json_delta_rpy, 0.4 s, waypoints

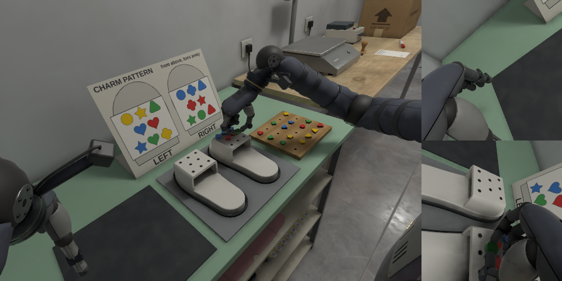R 553 -113 102, 1 2 -100, 39 92 2, 7, tips 18 31 106, 18 61 108, 7 45 66, -10 42 58, -21 40 53. L 482 356 174, 0 0 -100, -100 -2 0, 96, tips 15 12 123, 21 -103 125, 4 -106 126, -13 -107 121, -28 -104 102. Camera 158 303 491, 64 -50 -58, -67 -74 -10

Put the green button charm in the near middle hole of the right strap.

{"right": {"position": {"x": 0.5, "y": 0.6, "z": -1.9}, "rotation": {"roll": 0.2, "pitch": 0.0, "yaw": 0.1}, "grip": 0.03, "thumb": {"thumb_x": -0.1, "thumb_y": 1.5, "thumb_z": -1.1}, "index": {"index_x": 0.8, "index_y": -4.3, "index_z": -1.4}, "middle": {"middle_x": 0.0, "middle_y": 0.0, "middle_z": -0.1}, "ring": {"ring_x": -0.2, "ring_y": -0.6, "ring_z": 0.5}, "little": {"little_x": 0.3, "little_y": 0.0, "little_z": -0.1}}, "left": {"position": {"x": -0.3, "y": -0.4, "z": 0.3}, "thumb": {"thumb_x": -0.2, "thumb_y": -0.6, "thumb_z": -0.2}, "index": {"index_x": 0.1, "index_y": -1.3, "index_z": -0.3}, "middle": {"middle_x": 0.1, "middle_y": -0.2, "middle_z": 0.0}, "ring": {"ring_x": 0.1, "ring_y": -0.2, "ring_z": -0.1}, "little": {"little_x": 0.1, "little_y": -0.2, "little_z": -0.1}}}
